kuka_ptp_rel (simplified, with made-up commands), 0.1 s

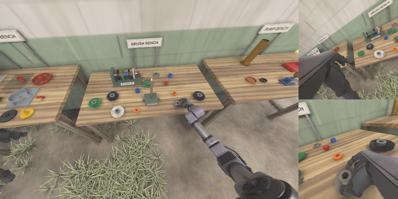R joints -2 30 84 12 -33 86, 535 -496 22, 59 39 -71, 48 -87 -8, 34, tips 15 13 124, 23 79 125, 5 44 74, -11 40 67, -27 37 60. L joints 0 142 119 -62 34 -148, 431 291 461, 0 0 -100, -100 0 0, 96, tips 15 12 123, 26 -105 124, 5 -106 125, -16 -106 122, -40 -102 103. Torso joints 419. Base. Head -27 55. Camera 224 -33 781, 51 -26 -82, -46 -89 0

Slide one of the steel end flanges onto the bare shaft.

R: PTP_REL {A1 0.01, A2 -0.04, A3 -0.22, A4 0.01, A5 0.20, A6 -0.08}
R: GRIP(34.0)
